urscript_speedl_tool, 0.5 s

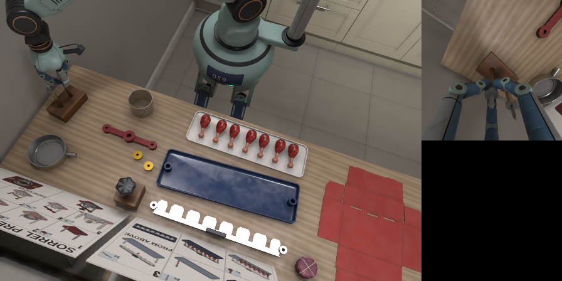R -399 794 594, 1 100 0, -26 0 -97, 5, tips 0 -11 145, 9 5 145, -9 5 145. Base. Camera 910, 8 89 45, 100 -9 0

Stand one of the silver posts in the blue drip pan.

speedl(in_tool([0.061, 0.012, -0.102, -0.07, -0.04, 0.00]), a=5)
rq_move(195)
set_thumb([0.000, 0.002, -0.004])
set_index([-0.002, -0.002, -0.004])
set_middle([0.002, 0.000, -0.004])
set_base([0.000, 0.000, 0.000])
